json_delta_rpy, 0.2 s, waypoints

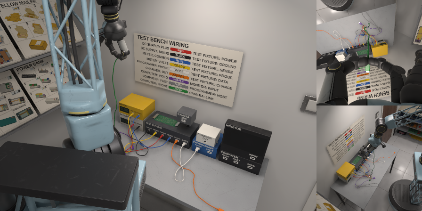R 624 98 588, 21 -2 -98, 59 80 11, 0, tips 0 -14 158, 30 123 158, 0 6 160, -30 125 156. Base. Camera -403 -237 975, 85 12 -52, 15 -99 2

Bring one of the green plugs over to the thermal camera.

{"arm": {"position": {"x": 0.3, "y": -0.8, "z": -0.1}, "thumb": {"thumb_x": 0.0, "thumb_y": 5.6, "thumb_z": -3.3}, "index": {"index_x": 0.0, "index_y": -0.6, "index_z": 0.6}, "middle": {"middle_x": 0.0, "middle_y": -9.8, "middle_z": -5.8}, "ring": {"ring_x": 0.0, "ring_y": 0.3, "ring_z": -0.3}}}
